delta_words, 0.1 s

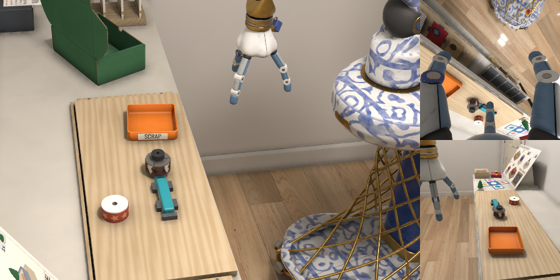R 142 858 1391, 0 100 0, 45 0 -89, 142, tips 0 -82 147, 71 41 147, -71 41 147. Base. Camera 1019, 3 59 80, 100 -5 0

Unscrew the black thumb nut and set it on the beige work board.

R left 1 down 1 near 2 tipaway 0 B520515500
